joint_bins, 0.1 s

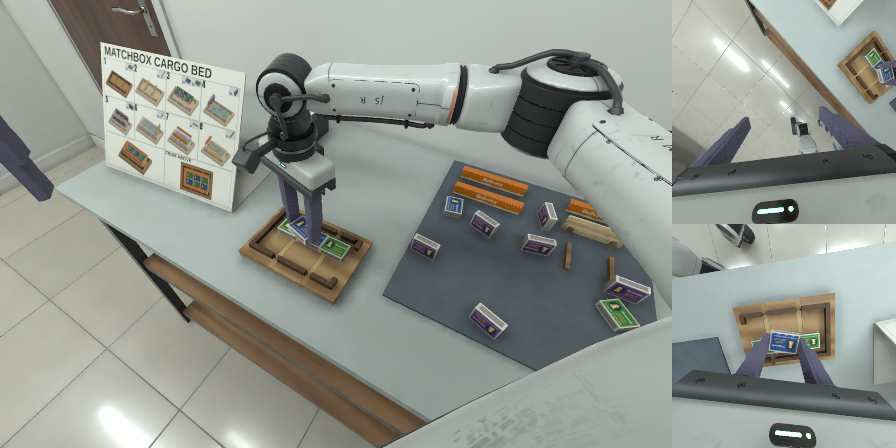R joints 87 25 -91 81 -92 88 -55, 519 -117 93, -1 0 -100, 93 36 -1, 51. L joints 123 40 -106 84 -65 98 -137, 492 239 307, 0 0 -100, 0 -100 0, 128. Torso joints 376. Base. Head -22 48. Camera 143 -30 523, 62 -25 -74, -37 -93 0

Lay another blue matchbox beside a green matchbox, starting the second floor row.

126 119 127 115 127 125 109 98 128 128 128 128 128 128 128 255 128 128 128 128 128 128
